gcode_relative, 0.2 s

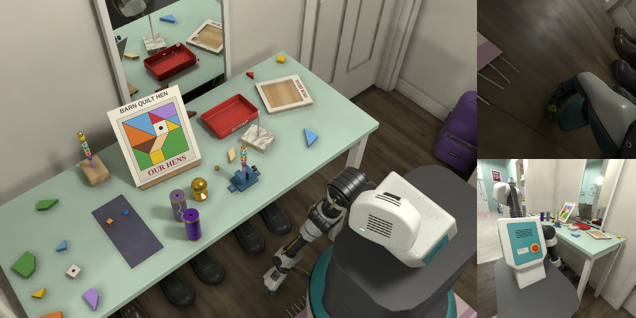R 248 -333 20, -12 -7 -99, 99 5 -12, 9, tips 15 33 124, 24 57 125, 6 56 125, -10 40 58, -21 40 53. Base. Camera 894 263 2019, -38 -49 -78, -78 63 -2

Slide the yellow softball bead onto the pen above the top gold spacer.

G91 G1 X-0.3 Y-0.3 Z2.6 A0.0 B0.0 C0.0 S0.0
M100 (thumb) -0.1 1.7 0.4
M100 (ring) 0.1 1.2 -0.3
